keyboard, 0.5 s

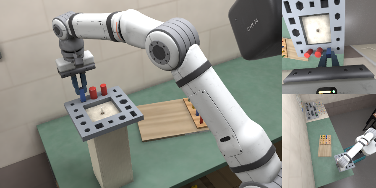R -239 589 910, 0 100 1, -90 0 -44, 14. Camera 1738, -4 56 83, 100 7 0

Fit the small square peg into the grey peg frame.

> f13 x6
